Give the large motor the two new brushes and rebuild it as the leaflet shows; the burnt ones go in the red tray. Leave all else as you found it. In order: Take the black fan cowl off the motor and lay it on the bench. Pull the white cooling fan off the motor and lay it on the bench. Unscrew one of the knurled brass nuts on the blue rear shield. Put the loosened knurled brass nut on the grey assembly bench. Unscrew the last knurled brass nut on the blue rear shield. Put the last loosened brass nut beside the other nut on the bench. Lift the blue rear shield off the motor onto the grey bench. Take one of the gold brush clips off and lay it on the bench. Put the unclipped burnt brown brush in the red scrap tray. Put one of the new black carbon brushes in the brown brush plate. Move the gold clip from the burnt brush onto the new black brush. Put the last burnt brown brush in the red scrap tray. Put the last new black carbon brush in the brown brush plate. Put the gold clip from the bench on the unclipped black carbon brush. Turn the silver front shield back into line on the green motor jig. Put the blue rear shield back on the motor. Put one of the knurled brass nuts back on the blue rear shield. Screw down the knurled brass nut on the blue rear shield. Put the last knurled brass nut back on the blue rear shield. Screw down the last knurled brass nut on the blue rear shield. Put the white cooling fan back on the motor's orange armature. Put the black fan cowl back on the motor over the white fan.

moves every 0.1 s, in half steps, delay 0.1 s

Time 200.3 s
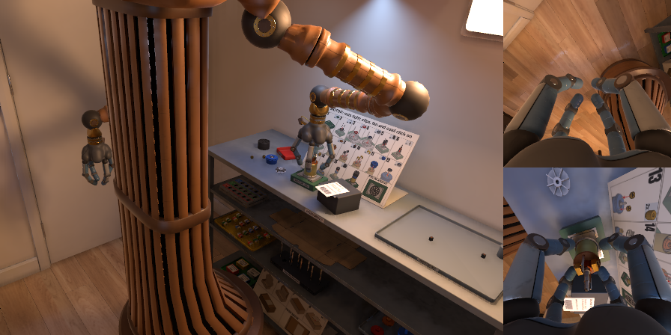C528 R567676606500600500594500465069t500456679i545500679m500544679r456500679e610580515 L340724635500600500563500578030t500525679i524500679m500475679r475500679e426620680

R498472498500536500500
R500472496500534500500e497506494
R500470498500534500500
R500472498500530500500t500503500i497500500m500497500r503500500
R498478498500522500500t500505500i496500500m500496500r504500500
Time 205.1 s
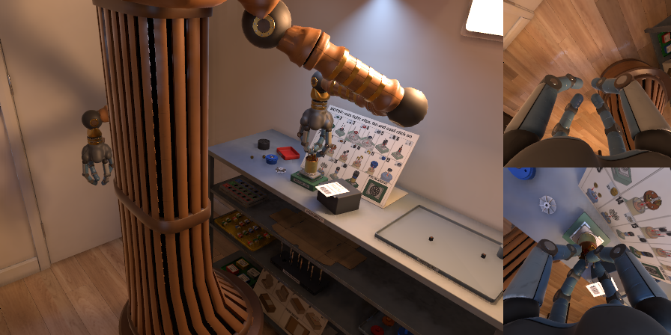C528 R566663606500600500570500429037t500472678i512499671m500528678r488499671e608584511 L340724635500600500563500578030t500525679i524500679m500475679r475500679e426620680

Rt500513494
Rt500512494i500500499m501482491r501500500
hold
hold
hold
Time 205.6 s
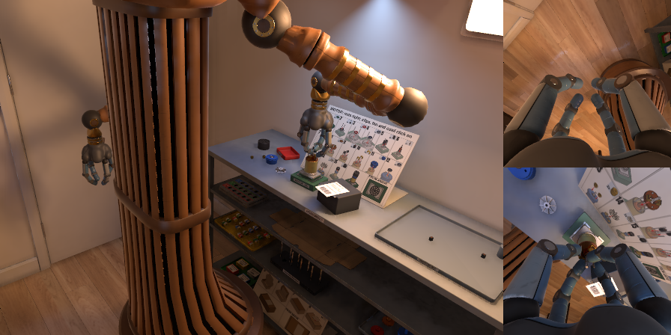C528 R566663606500600500570500429037t500471678i513500671m500528678r488499671e608584511 L340724635500600500563500578030t500525679i524500679m500475679r475500679e426620680

R498496496500494500500
R498496496500486500500e507484507
R500494498500476500500
R500494498500470500500
R498496498500466502500
